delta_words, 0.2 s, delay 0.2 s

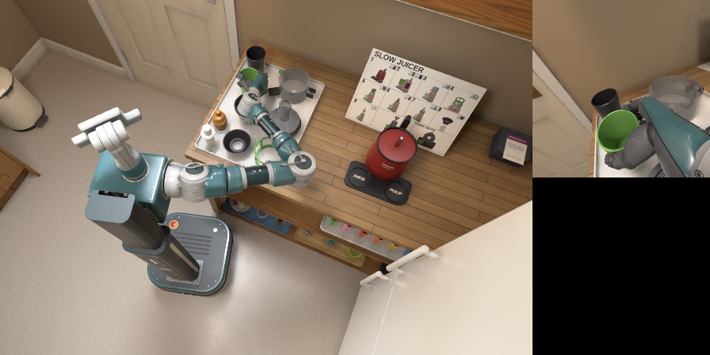R -73 1252 964, -47 59 66, 82 0 58, 74, tips 15 4 125, 21 93 126, 4 94 125, -13 90 122, -27 90 109. Base. Camera 2151, 0 92 39, 100 0 0

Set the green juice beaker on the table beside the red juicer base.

R right 1 up 71 near 1 close 15t501522499i500488501m500493500r500497500l500500500 B500500500
